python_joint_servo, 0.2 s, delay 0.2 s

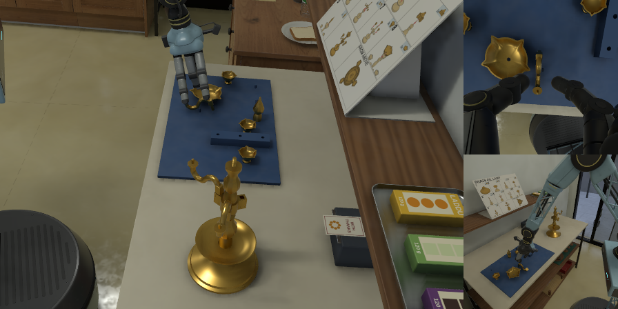R joints -20 35 -17 120 11 10 105, 687 31 129, 28 -10 -96, -32 -95 0, 31, tips 0 -28 176, 30 125 157, 0 26 178, -30 124 158. Torso joints 564. Camera 301 -1159 906, 31 70 -65, 94 -34 8
arm.servo_j([-0.344, 0.618, -0.290, 2.100, 0.200, 0.178, 1.828])
arm.gripper.move(0.031)
arm.move_thumb(0.000, -0.028, 0.176)
arm.move_index(0.030, 0.125, 0.157)
arm.move_middle(0.000, 0.026, 0.178)
arm.move_ring(-0.030, 0.124, 0.158)
torso.move(0.564)

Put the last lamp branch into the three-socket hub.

arm.servo_j([-0.334, 0.634, -0.278, 2.096, 0.206, 0.165, 1.824])
arm.move_index(0.030, 0.124, 0.156)
arm.move_middle(0.000, 0.027, 0.178)
arm.move_ring(-0.030, 0.125, 0.157)
